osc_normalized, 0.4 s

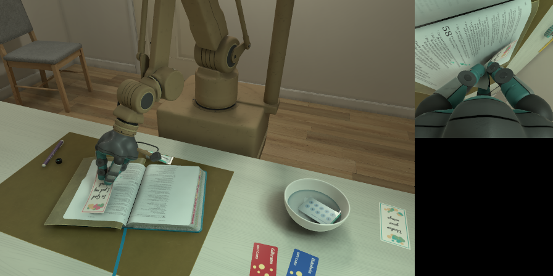R 499 -135 815, 51 -19 -84, 79 -30 54, 4, tips 0 -9 119, 13 7 121, -12 7 121. Camera 961 297 1343, -77 -27 -57, -34 94 1

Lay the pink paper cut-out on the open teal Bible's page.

[0.003, -0.001, -0.028, 0.007, 0.012, 0.000, 0.63, 0.000, -0.100, 0.012, 0.057, 0.038, -0.001, -0.065, 0.042, 0.004]
